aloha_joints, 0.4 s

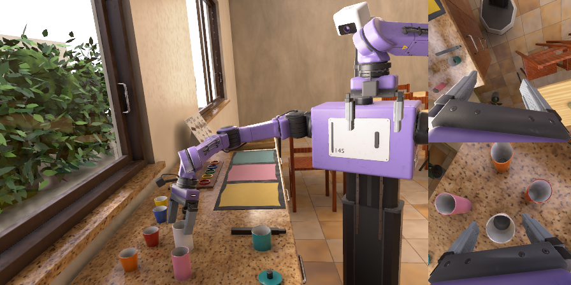R joints 81 54 101 75 -81 -90 -118, 653 -393 88, 33 -8 -94, -24 -97 0, 94. L joints 147 32 69 96 96 121 -163, 411 107 375, 0 0 -100, 0 100 0, 94. Torso joints 787. Base. Camera 1218 272 543, -74 -63 -23, -63 77 -10
[2.561, 0.557, 1.206, 1.676, 1.668, 2.120, -2.848, 1.00, 1.412, 0.948, 1.755, 1.315, -1.411, -1.567, -2.055, 1.00, 0.787, 0.000, 0.000, 0.000]

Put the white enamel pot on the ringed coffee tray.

[2.561, 0.557, 1.206, 1.674, 1.668, 2.121, -2.849, 1.00, 1.361, 0.943, 1.726, 1.303, -1.466, -1.466, -2.081, 1.00, 0.787, 0.000, 0.000, 0.000]
